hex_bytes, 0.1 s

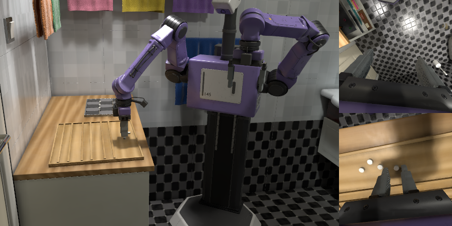R -182 557 1347, 0 100 1, 23 1 -97, 27. L 268 279 1120, 0 100 0, 92 0 -39, 94. Base. Camera 597, 1 33 95, 100 -3 0

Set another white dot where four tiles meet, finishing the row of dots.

800800800800800800B6B800800800800800800000800800800
